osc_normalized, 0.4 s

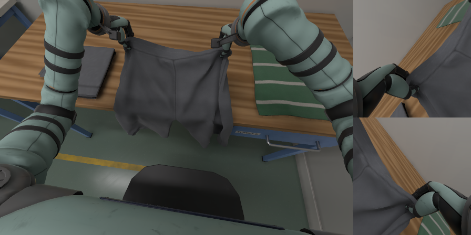R 534 -70 978, 5 1 -100, 98 18 5, 0, tips 14 36 102, 16 50 105, 3 48 105. L 535 230 978, 5 -1 -100, -98 18 -5, 0, tips 16 -37 103, 17 -50 105, 3 -45 103. Base. Head 8 55. Camera 152 10 1301, 41 8 -91, 14 -99 -2

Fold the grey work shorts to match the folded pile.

[0.231, 0.001, -0.175, -0.005, 0.028, -0.054, 1.00, 0.000, 0.000, 0.000, 0.000, 0.000, 0.000, 0.000, 0.000, 0.000, 0.230, -0.001, -0.173, 0.009, 0.024, 0.059, 1.00, 0.000, 0.000, 0.000, 0.000, 0.000, 0.000, 0.000, 0.000, 0.000, 0.000, 0.000, 0.000, 0.000, 0.000]
